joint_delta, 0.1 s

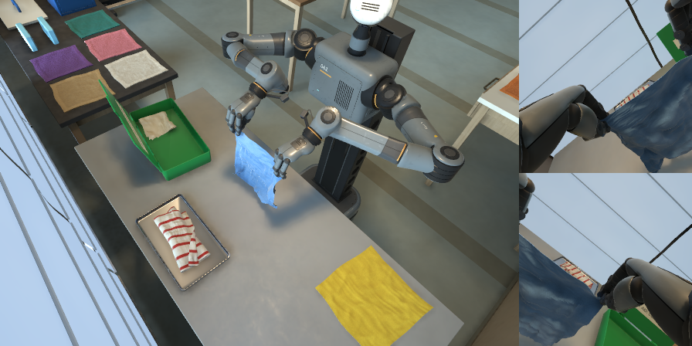R joints 66 61 -57 135 35 -89 82, 549 -63 287, 32 1 -95, 95 3 33, 0, tips 14 45 123, 24 50 125, 6 52 126, -13 48 121. L joints 56 82 -49 141 41 -70 76, 548 150 279, 32 -3 -95, -94 8 -32, 0, tips 12 -44 123, 24 -48 124, 6 -53 127, -13 -48 121. Torso joints 633. Base. Camera 1023 589 1106, -40 -45 -80, -77 64 3

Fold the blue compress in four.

R487503493504490504500500t508535480i498476487m500485492r499500500 L487494490502483501506500t510464480i498521488m500517490r500500500 B500500500
